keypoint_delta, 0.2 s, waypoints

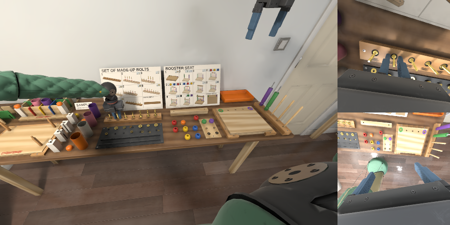R 332 94 529, 0 100 0, 92 0 40, 110. L -339 590 623, 0 100 0, 99 0 11, 21. Base. Camera 618, 0 66 75, 100 0 0

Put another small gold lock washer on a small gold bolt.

R500500500500500500500500500 L500490480500500500500500500 B499500500
